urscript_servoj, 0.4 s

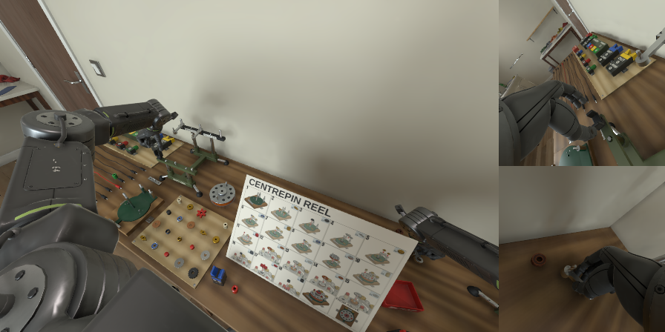R joints 74 27 -111 54 55 -68 114, 628 -312 843, 0 0 -100, 40 -92 0, 5, tips 13 30 104, 20 49 105, 4 47 105, -8 34 49, -18 34 45. L joints 103 70 -127 60 68 -70 94, 469 686 1008, -1 0 -100, 8 -100 0, 44, tips 12 -11 105, 20 -67 105, 6 -68 105, -8 -34 55, -18 -33 50. Torso joints 801. Base. Head 30 43. Camera 127 43 1476, 63 36 -69, 49 -87 0
servoj([1.2923, 0.4685, -1.9441, 0.9451, 0.9600, -1.1894, 1.9890]) # right
rq_move(239) # right
set_thumb([0.013, 0.030, 0.104]) # right
set_index([0.020, 0.049, 0.105]) # right
set_middle([0.004, 0.047, 0.105]) # right
set_ring([-0.008, 0.034, 0.049]) # right
set_little([-0.018, 0.034, 0.045]) # right
servoj([1.7957, 1.2160, -2.2154, 1.0386, 1.1811, -1.2138, 1.6357]) # left
rq_move(115) # left
set_thumb([0.012, -0.011, 0.105]) # left
set_index([0.020, -0.067, 0.105]) # left
set_middle([0.006, -0.068, 0.105]) # left
set_ring([-0.008, -0.034, 0.055]) # left
set_little([-0.018, -0.033, 0.050]) # left
set_torso([0.801])
set_base([0.000, 0.000, 0.0000])
set_head([0.5167, 0.7517])

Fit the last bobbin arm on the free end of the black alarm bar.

servoj([1.6132, 0.8762, -2.0252, 1.5981, 0.8808, -1.1267, 1.6976]) # right
rq_move(255) # right
set_thumb([0.014, 0.048, 0.097]) # right
set_index([0.019, 0.041, 0.102]) # right
set_middle([0.004, 0.038, 0.101]) # right
set_ring([-0.008, 0.034, 0.047]) # right
set_little([-0.018, 0.034, 0.044]) # right
servoj([1.7871, 1.2142, -2.2172, 1.0361, 1.1835, -1.2054, 1.6403]) # left
set_torso([0.804])
set_base([0.000, 0.000, 0.0006])
